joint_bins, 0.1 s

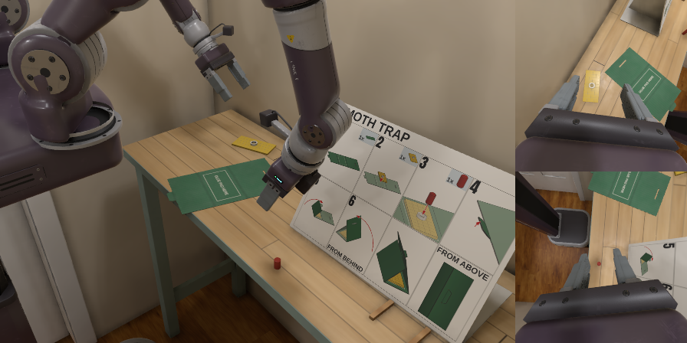R joints 39 42 24 99 35 41 4, 348 -309 178, -2 50 -87, 97 23 12, 44. L joints 9 57 20 72 68 44 42, 575 122 180, 24 -62 -75, -95 -31 -5, 76. Torso joints 902. Base. Camera -108 -844 695, 51 66 -55, 78 -62 -1

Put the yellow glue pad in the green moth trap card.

136 136 130 123 140 130 130 119 124 142 123 116 126 126 138 206 128 128 128 128
